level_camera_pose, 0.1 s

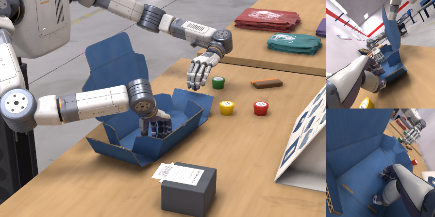R -37 754 1443, 1 100 0, 36 -1 93, 58, tips 16 9 124, 21 82 125, 4 83 125, -13 84 122, -28 85 109. L 105 688 1731, -27 86 -44, 45 51 73, 21, tips 16 -31 123, 21 -65 124, 4 -68 125, -12 -68 122, -28 -70 109. Base. Camera 1571, 0 41 91, 100 0 0
R491688611501600500536499593058t500500500i500500500m500500500r500500500l500500500 L526672683473586456545551573021t500500500i500500500m500500500r500500500l500500500 B500500500

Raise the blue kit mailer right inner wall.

R490694610500600502536498593055t499502500i500499500m500499501 L526675681473586456544551574022t499505502i500498501m500501501
